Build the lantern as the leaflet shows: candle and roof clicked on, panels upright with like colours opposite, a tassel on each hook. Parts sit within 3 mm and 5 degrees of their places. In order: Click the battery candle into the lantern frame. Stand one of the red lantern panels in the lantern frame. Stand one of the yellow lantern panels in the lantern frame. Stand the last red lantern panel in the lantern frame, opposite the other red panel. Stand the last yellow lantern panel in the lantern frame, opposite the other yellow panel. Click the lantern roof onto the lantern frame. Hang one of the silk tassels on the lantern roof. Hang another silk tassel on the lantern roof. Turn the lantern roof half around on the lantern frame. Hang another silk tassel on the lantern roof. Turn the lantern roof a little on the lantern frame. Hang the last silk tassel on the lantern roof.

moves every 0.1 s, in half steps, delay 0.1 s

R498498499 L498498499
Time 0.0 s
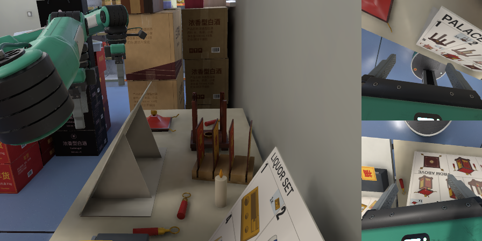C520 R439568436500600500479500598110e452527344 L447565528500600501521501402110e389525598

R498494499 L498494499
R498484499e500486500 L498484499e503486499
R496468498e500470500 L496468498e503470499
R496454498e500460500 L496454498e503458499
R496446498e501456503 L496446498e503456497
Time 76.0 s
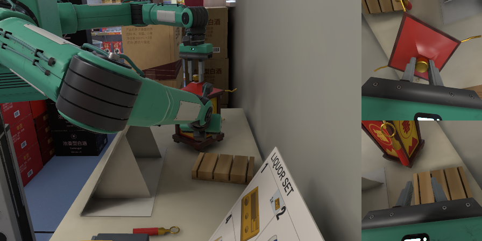C520 R520601477520567572596501472040e472530358 L515569535500600501413500550027e458511608

R485526365461558520500e460486463 L504492502500462500500
R467516366461560524500 L506492501500454500500
R452512370463562530500 L507492503500448500500
R441514376467560536500 L509492504500444500500
R427518383472558538500 L511492505500442500500
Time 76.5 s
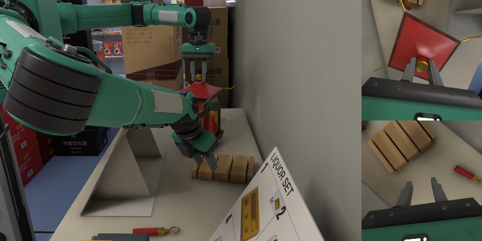C520 R516609442530591530569500428040e460526347 L517569536499600501401499516027e459512607

R415524391476556540500 L509492504500442500500
R403532403481554540500e466492478 L507492503500442500500e506492492
R397536416485550539500e468490479 L509490504500440500500e508490492
R408534436491540531500 L511490505500440500500e506496492
R426528455496530524500 L509494504500442500500e507500490
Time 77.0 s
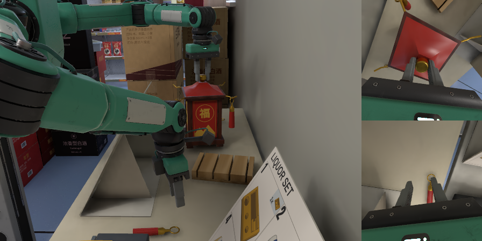C520 R494616414504600501525500403040e449522340 L521569536498600501408499461027e460511605

R450518474497518516500 L509492504500446500500e506500492
R471510487499508508500 L508492506500450500500e506500492
L507492505500458500500e506500492
R494498499499500502500 L503492503498466499500e502498495
L500492500498478499500e505498493
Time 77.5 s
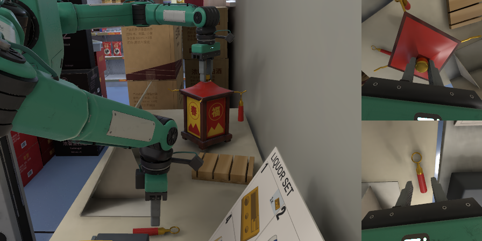C520 R483621407492600499510500401040e444521337 L524569537498600500437499423027e460512604

L499492502500486500500e502498496
L497496501e506500492
L497502501500498500500e504504495
L496504500e501506498
L495504502e501508498
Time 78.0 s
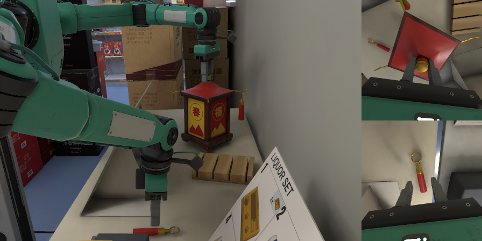C520 R483621407491600499510500401040e444522337 L525570537498600500447499415027e461512604

L497502503e505504493
L497500501e502504496
Le501498498
hold
hold
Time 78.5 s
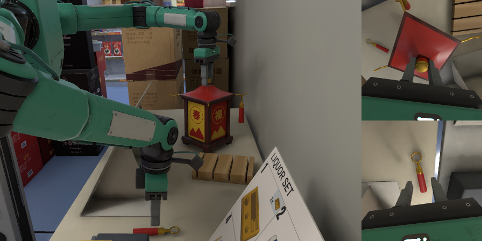C520 R483621407491600499511500401040e444522337 L524573537499600500447499415027e461513604

hold
hold
hold
R496516505
R495536507
R496546505
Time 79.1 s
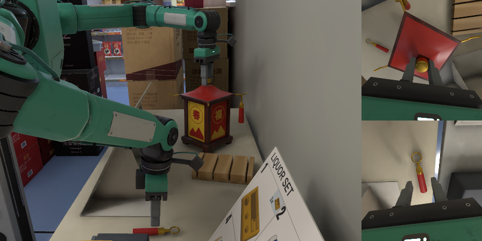C520 R483622407491600499510500401040e445522338 L524573537498600500447499415027e461513604

R497544503
R497532503
R495520502
hold
R497500501
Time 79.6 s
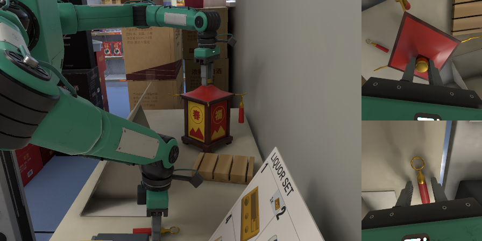C520 R483633408491600499510500401040e449526340 L524573537498600500447499415027e461513604

hold
R497498501501500498460
hold
R496496500500500500500
R497496501
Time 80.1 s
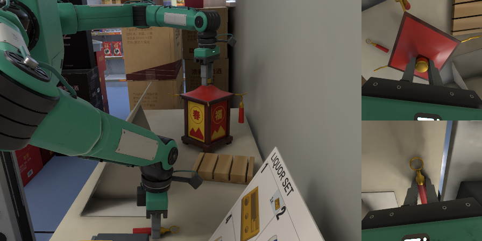C520 R483633408492600499510500401017e448526340 L524573537498600500447499415027e461513604

hold
hold
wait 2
R497472501
R499444502
R514420508
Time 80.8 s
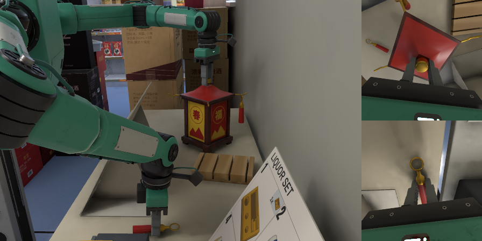C520 R483628408492600499510500401016e447524339 L525573537498600500447499415027e461513604

R530406515
R546398524
R555396529
R562398534e541482520
R564404539e552482527
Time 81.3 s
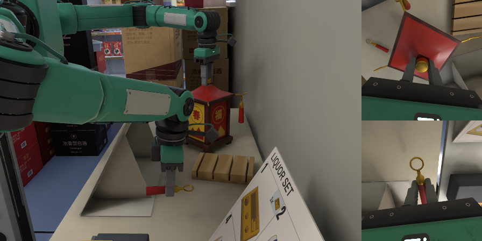C520 R494604413492600499510500401016e448521339 L524573537498600500447499415027e461513604

R566412553502496496500e561486535
R567426566502492490500e568492545
R568444580505476474500e560492542
R566462588511460455500
R559476589517452446500
